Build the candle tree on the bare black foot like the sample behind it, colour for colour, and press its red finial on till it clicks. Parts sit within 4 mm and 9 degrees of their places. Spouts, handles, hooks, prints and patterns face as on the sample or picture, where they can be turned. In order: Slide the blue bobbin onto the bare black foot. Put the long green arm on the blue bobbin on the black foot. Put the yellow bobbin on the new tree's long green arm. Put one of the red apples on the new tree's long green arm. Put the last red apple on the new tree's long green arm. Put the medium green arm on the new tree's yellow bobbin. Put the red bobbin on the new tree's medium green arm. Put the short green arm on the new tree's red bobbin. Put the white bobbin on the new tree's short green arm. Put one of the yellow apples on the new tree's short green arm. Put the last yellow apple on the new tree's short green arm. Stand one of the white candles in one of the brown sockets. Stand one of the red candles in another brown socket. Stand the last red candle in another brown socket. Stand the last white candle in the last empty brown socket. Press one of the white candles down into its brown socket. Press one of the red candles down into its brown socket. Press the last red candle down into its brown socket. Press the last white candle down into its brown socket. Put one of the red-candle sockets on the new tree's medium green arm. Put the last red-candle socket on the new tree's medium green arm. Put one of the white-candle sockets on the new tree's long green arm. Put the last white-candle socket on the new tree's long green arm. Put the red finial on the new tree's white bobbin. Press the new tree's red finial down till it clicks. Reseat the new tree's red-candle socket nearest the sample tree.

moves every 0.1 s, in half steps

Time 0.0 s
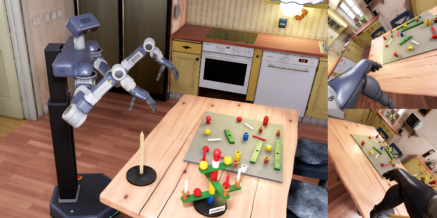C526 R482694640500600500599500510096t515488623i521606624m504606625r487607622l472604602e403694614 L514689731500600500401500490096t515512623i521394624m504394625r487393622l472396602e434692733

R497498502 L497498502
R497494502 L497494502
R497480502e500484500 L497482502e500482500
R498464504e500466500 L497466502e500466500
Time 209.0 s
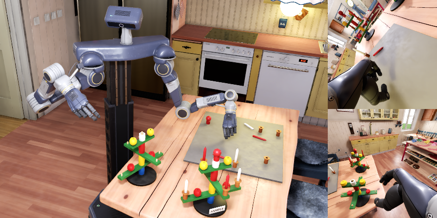C526 R433668571552582524542500409046t515516625i523577626m506578626r490540566l479539559e358682623 L603748660518598494532500595015t517474606i517432608m507456574r490460566l479461560e541730711

B540482438
B535484446
B527488458
B516493473
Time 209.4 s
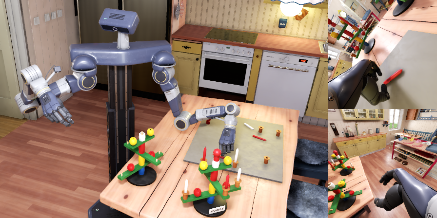C526 R411668560556582516528500404046t515516625i523577626m506578626r490540566l479539559e345682623 L593747622517598492546500589015t517474606i517432608m507456574r490460566l479461560e540730680

B506498489
hold
hold
hold
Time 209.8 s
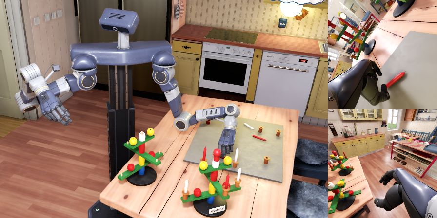C526 R411667561556582515527500404046t515516625i523577626m506578626r490540566l479539559e343682623 L593747622517598491547500588015t517474606i517432608m507456574r490460566l479461560e539730676

hold
hold
hold
hold
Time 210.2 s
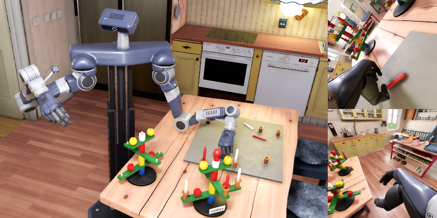C526 R410668560556582515527500404046t515516625i523577626m506578626r490540566l479539559e343682623 L593748620517598491547500588015t517474606i517432608m507456574r490460566l479461560e539730676

hold
hold
L496510509
L492520517
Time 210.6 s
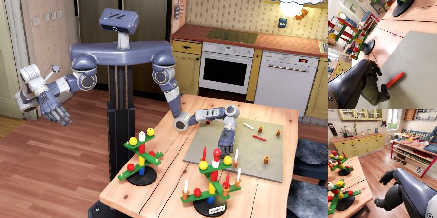C526 R411667560556582515527500404046t515516625i523577626m506578626r490540566l479539559e343682623 L592749622517598491547500588015t517474606i517432608m507456574r490460566l479461560e539731677

L489528521
L493534519
L496532512500498500500
L499522505
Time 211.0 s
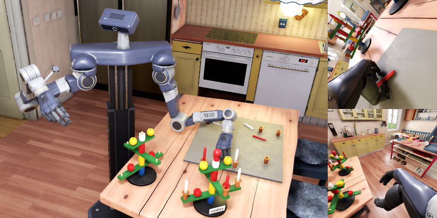C526 R410667560556582515527500404046t515516625i523577626m506578626r490540566l479539559e343682623 L591756625517598491546500589015t517474606i517432608m507456574r490460566l479461560e534733679

L501512502
hold
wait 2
Lt500495500i500504501
hold
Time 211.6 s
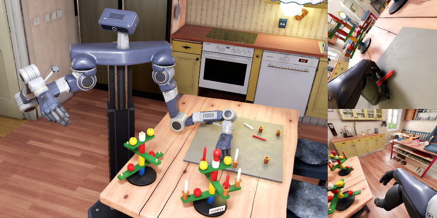C526 R410667560556582515527500404046t515516625i523577626m506578626r490540566l479539559e343682623 L591756625517598491546500589015t517474606i517433607m507456574r490460566l479461560e534733679

hold
Li500504501
Lt500498500i500504501
Li500504501
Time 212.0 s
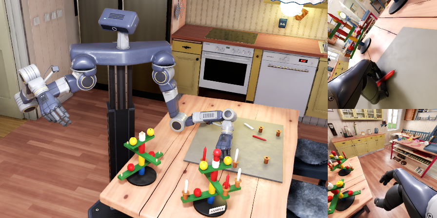C526 R410667560556582515527500404046t515516625i523577626m506578626r490540566l479539559e343682623 L591756625517598491546500589007t517469606i518438607m507456574r490460566l479461560e534733679

Lt500497500i500504501
Lt500497500i500504501
Lt500497500i500504501
Lt500497500i500504501
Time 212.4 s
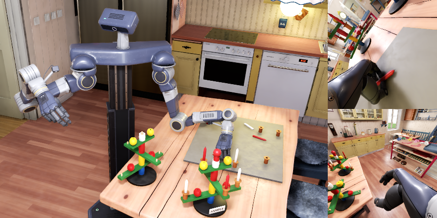C526 R410667560556582515527500404046t515516625i523577626m506578626r490540566l479539559e343682623 L591756624517598491546501589002t517466607i518441607m507456574r490460566l479461560e534733679

Lt500500499i500501500
Lt501498498i501502498m500500497r500500497l500500498
hold
Li501504499m500500497r500500497l501500497
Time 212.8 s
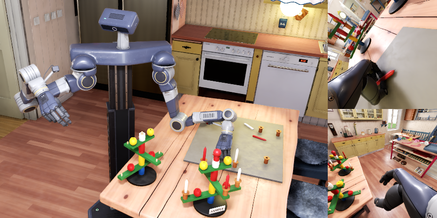C526 R410667560556582515527500404046t515516625i523577626m506578626r490540566l479539559e343682623 L591756625517598491546500589001t518465605i519442606m507456571r490460564l479461558e534733679

Li500503500m500500497r500500497
Lm500500497r500500497l501499497
Lt500497499m500500497r500500497
L502494503m500500497l500500498
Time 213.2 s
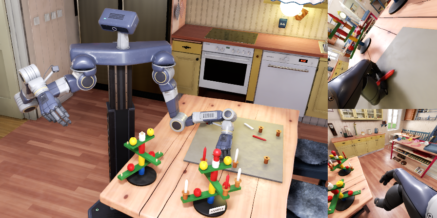C526 R410667560556582515527500404046t515516625i523577626m506578626r490540566l479539559e343682623 L591756625517598491546500589001t518465606i519442607m507456568r491460560l479460555e534733679

L503476505501498502500m500500497r500499498l500500498
L509466504503490505500l500499498
L516476504507480512500t500499500i500502500l500499499
L521488504508472516500m500500501r499499500l500499501
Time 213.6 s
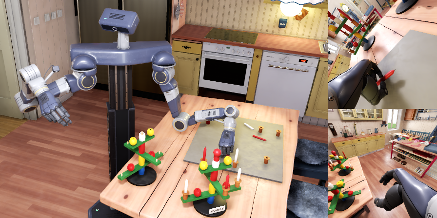C526 R410667560556582515527500404046t515516625i523577626m506578626r490540566l479539559e343682623 L593751625511599496536500593002t518466606i518442608m507456565r491459559l479460553e537731677

L524492504506470517500m500500502r499499501
L526492505504470518500t500498499l500500501
L526492508505468520500
L526492508503468520500
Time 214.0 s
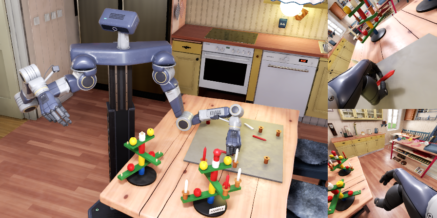C526 R411667560556582515527500404046t515516625i523577626m506578626r490540566l479539559e343682623 L598749626496600501513499599002t517466606i518442608m507456567r490459560l478459554e542729675

L525492506501470518500
L523494507501470518500
L524494509500470519500
L524494509498470520500
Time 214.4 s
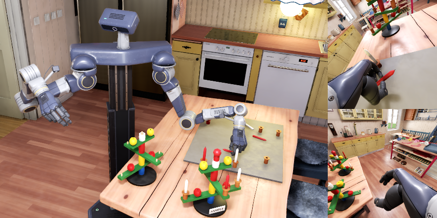C526 R410667560556582515527500404046t515516625i523577626m506578626r490540566l479539559e343682623 L603748628481598499490499599002t517466606i518442608m507456567r490459560l478459554e546727674

L524492509498468520500
L524492509497468518500
L524492509494470518500
L524492509493470519500
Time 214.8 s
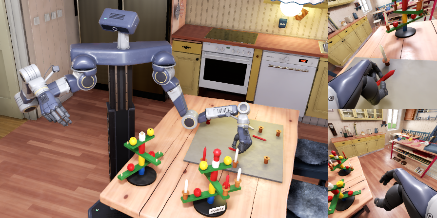C526 R411667560556582515527500404046t515516625i523577626m506578626r490540566l479539559e343682623 L608746629468594490467499594002t517466606i518442608m507456567r490459560l478459554e549725673

L522494510493468519500
L523494512492468517500
L523494512492470517500
L522494510490470518500
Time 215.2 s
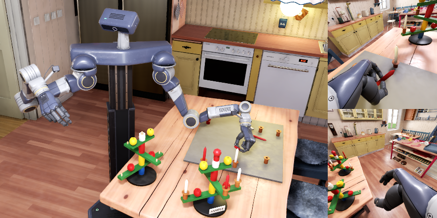C526 R411667560556582515527500404046t515516625i523577626m506578626r490540566l479539559e343682623 L613745630459588475445498584002t517466606i518442608m507456567r490458560l478459554e550724673

L522494510489470516500
L521494511488470514500i500503498m500500501r500500501l501501501
L521494511487468513500
L521494511487468513500
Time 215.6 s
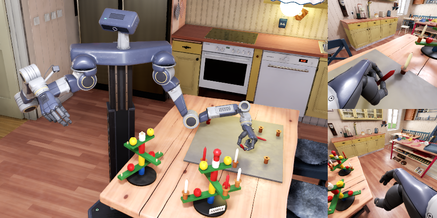C526 R411667560556582515527500404046t515516625i523577626m506578626r490540566l479539559e343682623 L618744631458580457427498568002t517466606i518443607m507456568r490459560l479460555e549724673

L521494511485470514500
L518494510484470512500
L518496510485468509500
L518494510483468510500
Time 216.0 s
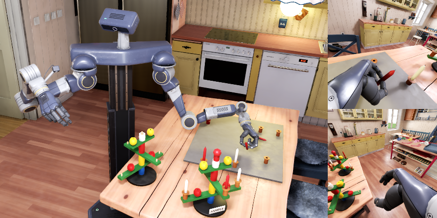C526 R411667560555582515527500404046t515516625i523577626m506578626r490540566l479539559e343682623 L623742632463569438413498549002t517466606i518443607m507456568r490459561l479460555e546726673

L518494510483470510500
L518494510482470509500
L518496510481468507500
L518496510482468504500
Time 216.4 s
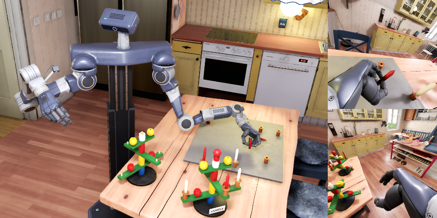C526 R411667560555582515527500404046t515516625i523577626m506578626r490540566l479539559e343682623 L628741634476557422404497528002t517466606i518443607m507456568r490459561l479460555e541729673

L517496508482470504500
L517494508482470504500
L517494508480468503500
L517496508479468501500
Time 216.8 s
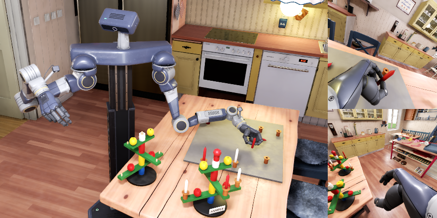C526 R411667560555582515527500404046t515516625i523577626m506578626r490540566l479539559e343682623 L632739635495545411400497504002t517466606i518443607m507456568r490459561l479460555e535732672

L517496508479470501500
L517496508480470498500
L516496507480468498500
L516496507480468498500
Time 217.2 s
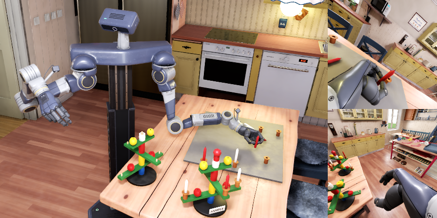C526 R411667560556582515527500404046t515516625i523577626m506578626r490540566l479539559e343682623 L637738636517531406402496481002t517466606i518443607m507456568r490459561l479460555e527734672

L515496505481470495500
L512496504485476495500
L509496504489482497500
L505498504493488497500
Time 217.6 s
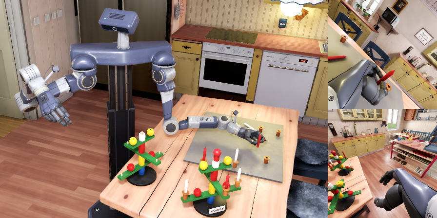C526 R410667560556582515527500404046t515516625i523577626m506578626r490540566l479539559e343682623 L640737636533520408406496465002t517466606i518443607m507456568r490459561l479460555e522735673

L502500503
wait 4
L498500501
hold
L498500501
hold
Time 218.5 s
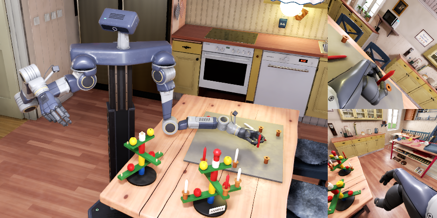C526 R410667560556582515527500404046t515516625i523577626m506578626r490540566l479539559e343682623 L640737636534520408407497464002t517466606i518443607m507456568r490459561l479460555e521736673

hold
L507502484
L515502467
L521502454498500501500
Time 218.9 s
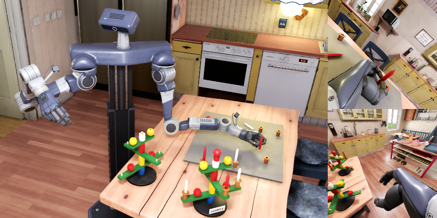C526 R410667560556582515527500404046t515516625i523577626m506578626r490540566l479539559e343682623 L642737631534519408407497464002t517466606i518443607m507456568r490459561l479460555e522735672

L523502449
L522502447
L521504450
L517508462
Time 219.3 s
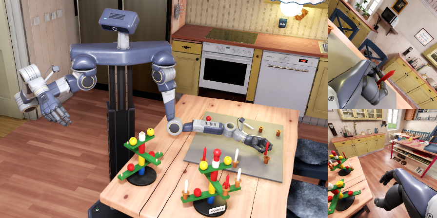C526 R411667560556582515527500404046t515516625i523577626m506578626r490540566l479539559e343682623 L647738620534519408407496465002t517466606i518443607m507456568r490459561l479460555e527733667

L510510475
L504506488
hold
hold
hold
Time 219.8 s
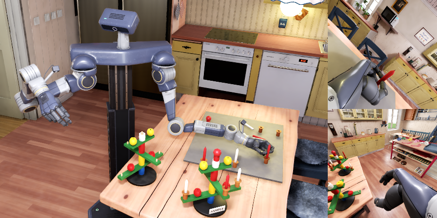C526 R410667560556582515527500404046t515516625i523577626m506578626r490540566l479539559e343682623 L648740617534519408407496464002t517466606i518443607m507456568r490459561l479460555e529732665

hold
L501500502
L501502502
L502504503
L499504503
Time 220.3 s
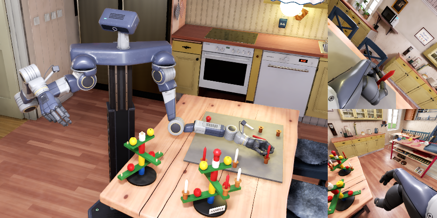C526 R411667560556582515527500404046t515516625i523577626m506578626r490540566l479539559e343682623 L648740617534519408407496464002t517466606i518443607m507456568r490459561l479460555e529732665

L499506503
L499508503
L499508503
hold
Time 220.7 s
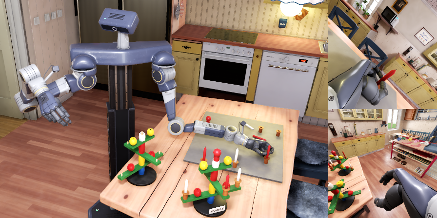C526 R410667560556582515527500404046t515516625i523577626m506578626r490540566l479539559e343682623 L648741617534519408407496464002t518466606i519443607m507456568r490459561l479460555e529732665

hold
Lt500497500i501503499m500500499r500500499l500499499
Lt500497499
Lt500496499i501504498m500499498r500499498l500499498
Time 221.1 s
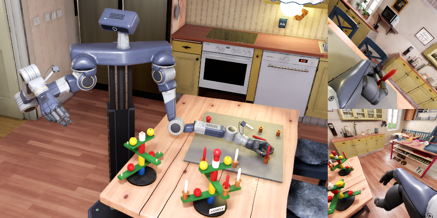C526 R410667560556582515527500404046t515516625i523577626m506578626r490540566l479539559e343682623 L648742617534519408407496464001t518466607i519443607m507456567r490459560l479459554e529732665

Lt500497499r500499498
Lt500498499i500502499r500500499
Lm500501501r500500501l500500501
hold
Lt500499500i500501500m500500501r500499500l501500500
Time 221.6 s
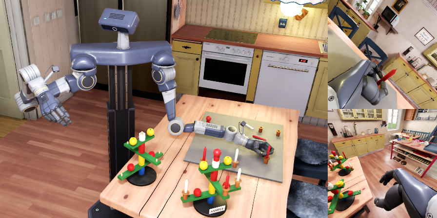C526 R410667560556582515527500404046t515516625i523577626m506578626r490540566l479539559e343682623 L648742617534519408407496464001t518466607i519443607m507456567r490458559l478459554e529732665

Lt500501500i500499500m500499499r500500499l500500499
Lt500502500i500498500
Lt500503500i500497500
Lt500504501i500496500
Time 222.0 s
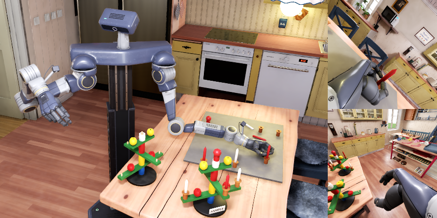C526 R411667560556582515527500404046t515516625i523577626m506578626r490540566l479539559e343682623 L648742617534519408407496464005t518468607i519441607m507455566r490458558l478459553e529732665

Lt500503500i499495500m500501503r500500502l501501502
Li499496500m500501505r500502503l501501504
Lm499500506r500503504l500500503
Lm499500505r500502503l500500503
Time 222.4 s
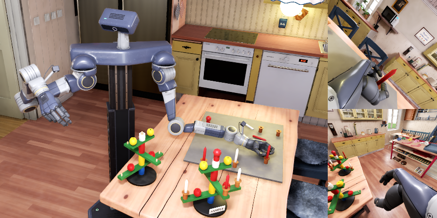C526 R410667560556582515527500404046t515516625i523577626m506578626r490540566l479539559e343682623 L648742617534519408407496464010t518471607i518436607m506456572r490461562l478460556e529732665

Lr500500502
Lr500500502
Lr500500502l500500501
Lm500500501r500500502
Lr500499501
L499498503t499503500i499498500r500499501l501501501
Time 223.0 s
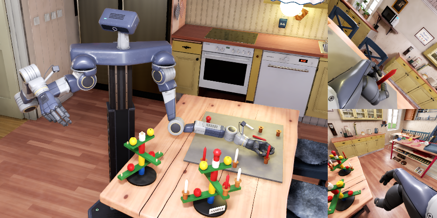C526 R410667560556582515527500404046t515516625i523577626m506578626r490540566l479539559e343682623 L648742617534519408407496464010t518471607i518435608m506457574r490460565l478460558e529732665

L493496519i499497500
L485492537
L480480552
L480466559
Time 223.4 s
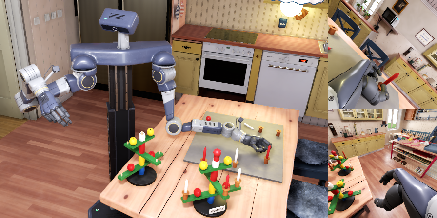C526 R411667560556582515527500404046t515516625i523577626m506578626r490540566l479539559e343682623 L645739625534519408407496464014t517473607i517432608m506456574r490460566l479461559e526733668

L480446564
L480426564503500501500
L485414563504500502500
L489412563507498503500
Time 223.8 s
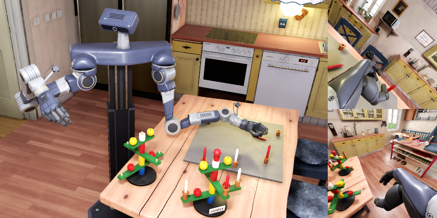C526 R410667560556582515527500404046t515516625i523577626m506578626r490540566l479539559e343682623 L641722639535522409407496464014t517473607i517432608m506456574r490460566l479461559e524734671

L494410562509496504500
L496408563512496504500
L501406560515496505500
L509406558519494507500
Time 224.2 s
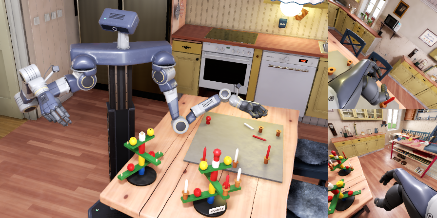C526 R410667560556582515527500404046t515516625i523577626m506578626r490540566l479539559e343682623 L641702653537533413409497460014t517473607i517432608m506456574r490460566l479461559e534731668

L514408554522492510500
L519410554527490514500
L522420548530488515500
L524430539531486516500
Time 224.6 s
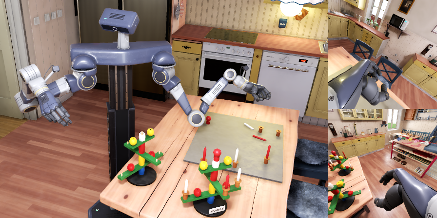C526 R411667560556582515527500404046t515516625i523577626m506578626r490540566l479539559e343682623 L646685664540553425413497451014t517473607i517432608m506456574r490460566l479461559e555718666

L523442530531488516500
L523452526529488517500
L522464521530486519500
L519472516530486519500
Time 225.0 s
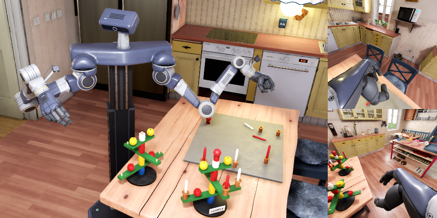C526 R411667560556582515527500404046t515516625i523577626m506578626r490540566l479539559e343682623 L651676670537574445419498442014t517473607i517432608m506456574r490460566l479461559e568703667

L516482514529488520500
L514490512527486521500
L514498508527486521500e521464511
L512506504527488521500
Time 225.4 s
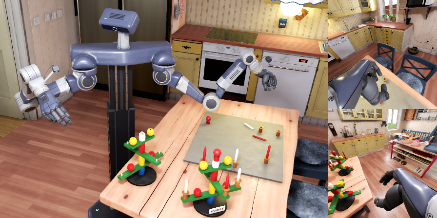C526 R411667560556582515527500404046t515516625i523577626m506578626r490540566l479539559e343682623 L654675672529589466425498434014t517473607i517432608m506456574r490460566l479461559e575693669

L509518506525488522500
L505528504525486525500
L503538501525486525500
L500550500523488523500
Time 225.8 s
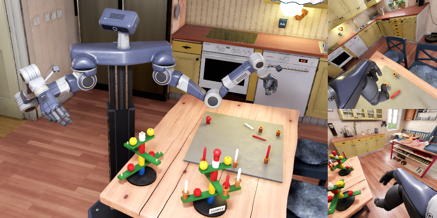C526 R411667560556582515527500404046t515516625i523577626m506578626r490540566l479539559e343682623 L655683673513598486433499426014t517473607i517432608m506456574r490460566l479461559e577688669

L498568501523488523500
L496584500523488526500
L492596498519488524500
L490604499514490519500
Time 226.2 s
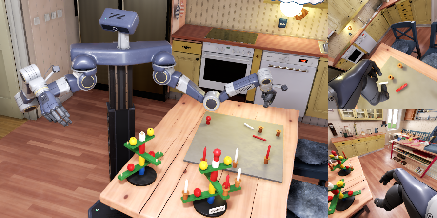C526 R411667560555582515527500404046t515516625i523577626m506578626r490540566l479539559e343682623 L653702674496600502440499420014t517473607i517432608m506456574r490460566l479461559e575691668

L491606501512492516500
L491606501510494513500
L491606501508496509500
L490606503504496507500
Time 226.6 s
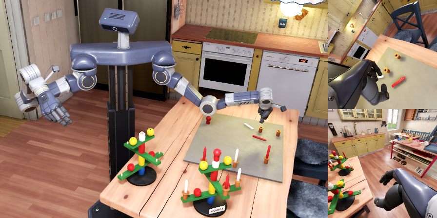C526 R411667560555582515527500404046t515516625i523577626m506578626r490540566l479539559e343682623 L651726674486599510444500417014t517473607i517432608m506456574r490460566l479461559e571699667

L492602502502498503500
L492596502501498502500
L493576504501498502500
L495554503
